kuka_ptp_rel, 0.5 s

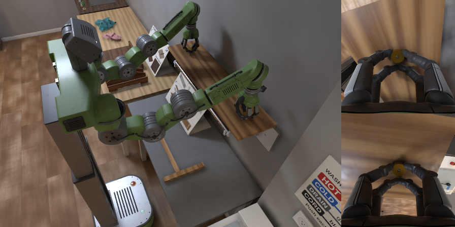R joints 10 75 42 3 69 -157 140, 676 -299 1330, 6 -1 -100, 13 -99 2, 19, tips 18 -16 145, 18 19 147, -18 5 141, -18 -5 141. L joints 8 77 32 12 76 -166 -128, 687 288 1329, 5 1 -100, 96 -27 5, 18, tips 19 15 145, 18 -19 146, -18 -4 141, -18 6 141. Torso joints 816. Base. Camera 66 -849 2144, 27 62 -74, 92 -39 0

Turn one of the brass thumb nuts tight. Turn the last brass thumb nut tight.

R: PTP_REL {A1 -0.40, A2 -0.15, A3 -1.18, A4 2.12, A5 -1.04, A6 0.93, A7 -0.54}
R: GRIP(28.0)
R: SET_thumb({thumb_x -0.1, thumb_y -20.1, thumb_z 6.9})
R: SET_index({index_x 1.0, index_y 30.7, index_z 12.7})
R: SET_middle({middle_x 0.0, middle_y 21.7, middle_z 10.2})
R: SET_ring({ring_x 0.0, ring_y -21.8, ring_z 10.2})
L: PTP_REL {A1 0.21, A2 -0.10, A3 -0.13, A4 0.33, A5 -4.07, A6 4.22, A7 -4.62}
L: GRIP(27.4)
L: SET_thumb({thumb_x 0.1, thumb_y 20.0, thumb_z 6.6})
L: SET_index({index_x -2.0, index_y -29.5, index_z 11.7})
L: SET_middle({middle_x 0.0, middle_y -21.2, middle_z 9.8})
L: SET_ring({ring_x 0.0, ring_y 21.7, ring_z 9.8})
SET_torso({t1 1.9})
SET_base({forward -0.1, left 0.0, turn_left -0.12})
